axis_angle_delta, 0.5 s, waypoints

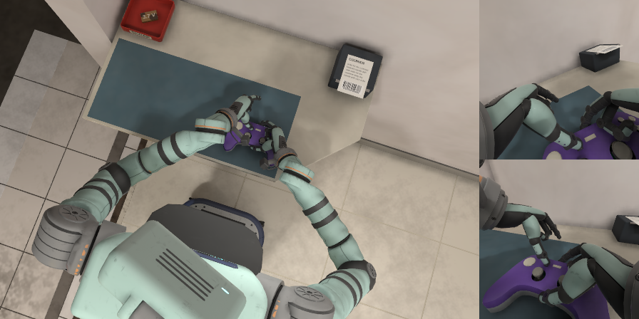R 419 -43 28, 1 71 -71, 100 -2 -1, 41, tips 14 3 104, 13 74 105, 5 38 53. L 475 -15 49, 14 -46 -88, -99 -6 -12, 52, tips 13 5 105, 12 -84 105, 5 -36 62. Base. Camera 149 -66 1204, 16 4 -99, 31 -95 1

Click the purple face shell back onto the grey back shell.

right position: 0.1 0.1 0.8; rotation: 0.28 0.95 -0.13 0.3; gripper: 2.5; thumb: 0.3 3.6 -0.7; index: 0.2 -3.3 -0.6; middle: 0.0 0.0 0.0
left position: -0.5 2.8 3.8; rotation: 0.20 -0.94 0.28 1.9; gripper: 5.3; thumb: -0.2 0.0 0.0; index: 0.0 0.0 0.0; middle: 0.0 0.0 0.0
base: 0.0 0.0 0.0
